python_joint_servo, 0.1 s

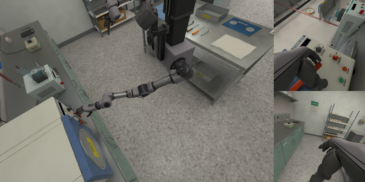R joints 13 146 107 -81 82 -64, 383 -470 1333, 38 -13 -92, -9 -99 11, 96, tips 15 -12 123, 26 105 124, 5 106 125, -16 106 122, -40 102 103. L joints 55 -17 45 -29 -18 -6, 849 84 1061, 76 17 -63, -63 41 -65, 58, tips 15 -12 124, 24 -86 126, 5 -86 125, -14 -82 122, -36 -83 109. Torso joints 415. Base. Camera 516 643 1925, -13 -53 -84, -90 41 -12
right.servo_j([0.231, 2.543, 1.873, -1.414, 1.428, -1.125])
right.gripper.move(0.096)
right.move_thumb(0.015, -0.012, 0.123)
right.move_index(0.026, 0.105, 0.124)
right.move_middle(0.005, 0.106, 0.125)
right.move_ring(-0.016, 0.106, 0.122)
right.move_little(-0.040, 0.102, 0.103)
left.servo_j([0.958, -0.300, 0.778, -0.509, -0.310, -0.108])
left.gripper.move(0.058)
left.move_thumb(0.015, -0.012, 0.124)
left.move_index(0.024, -0.086, 0.126)
left.move_middle(0.005, -0.086, 0.125)
left.move_ring(-0.014, -0.082, 0.122)
left.move_little(-0.036, -0.083, 0.109)
torso.move(0.415)
base.move(0.000, 0.000, 0.000)

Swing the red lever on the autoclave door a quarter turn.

right.servo_j([0.233, 2.544, 1.875, -1.412, 1.428, -1.125])
left.servo_j([0.958, -0.295, 0.748, -0.572, -0.348, -0.210])
left.gripper.move(0.043)
left.move_index(0.023, -0.078, 0.125)
left.move_middle(0.005, -0.079, 0.126)
base.move(0.000, 0.000, 0.001)
